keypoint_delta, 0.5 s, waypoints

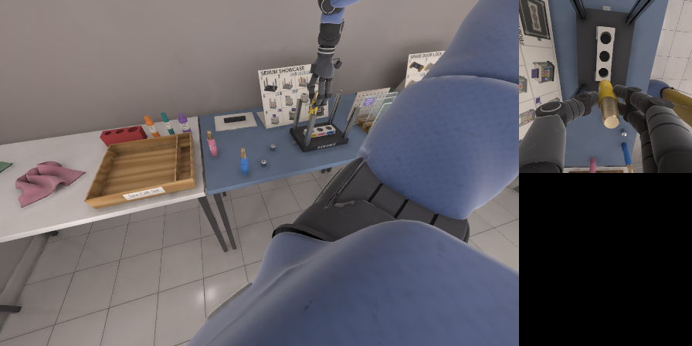R 252 377 763, 1 100 -6, 28 -6 -96, 20, tips 0 -21 176, 15 21 178, -15 21 177. Base. Head -47 48. Camera 593, 0 75 66, 100 0 0

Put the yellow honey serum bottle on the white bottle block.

R517560506506499486498501514t500520492i500485494m500484494 B500500500 E501500
